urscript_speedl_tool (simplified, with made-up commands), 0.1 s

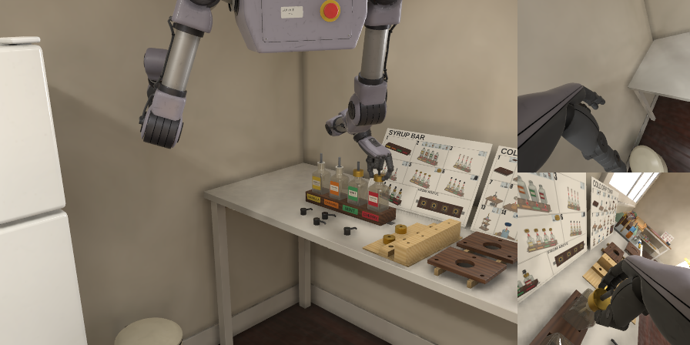R 400 538 1700, 0 100 0, 74 0 -67, 33, tips 9 22 124, 23 71 126, 5 70 126, -12 42 57, -27 39 52. L -307 307 1643, 0 100 0, 18 0 -98, 96, tips 15 12 123, 26 -105 124, 5 -106 125, -16 -106 122, -40 -102 103. Base. Camera 703, -1 29 96, 100 4 0

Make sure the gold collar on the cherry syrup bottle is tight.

right: speedl(in_tool([-0.005, -0.002, 0.000, 0.00, -0.01, -1.16]), a=5)
right: rq_move(152)
right: set_thumb([0.003, -0.030, 0.000])
right: set_index([0.000, 0.032, 0.000])
right: set_middle([0.000, 0.032, 0.000])
right: set_ring([0.000, 0.000, 0.000])
right: set_little([0.000, 0.000, 0.000])
left: speedl(in_tool([0.000, 0.000, 0.000, 0.00, 0.00, 0.00]), a=5)
left: rq_move(0)
left: set_thumb([0.000, 0.000, 0.000])
left: set_index([0.000, 0.000, 0.000])
left: set_middle([0.000, 0.000, 0.000])
left: set_ring([0.000, 0.000, 0.000])
left: set_little([0.000, 0.000, 0.000])
set_base([0.000, 0.000, 0.00])
